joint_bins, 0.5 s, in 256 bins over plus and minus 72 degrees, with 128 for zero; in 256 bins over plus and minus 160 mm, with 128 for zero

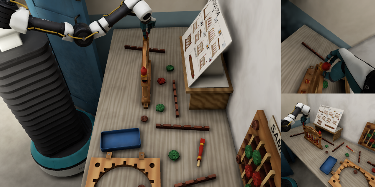R joints 53 15 60 39 -90 -48, 638 -287 241, 0 0 -100, 69 72 0, 31, tips 14 23 124, 26 70 125, 3 67 125, -10 43 56, -22 42 51. Torso joints 448. Base. Camera 12 -1303 1024, 33 60 -73, 84 -54 -6

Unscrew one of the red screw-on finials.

111 112 153 65 141 214 85 128 128 128 126 127 128 130 130 128 128 127 133 127 128 133 128 128 128 128
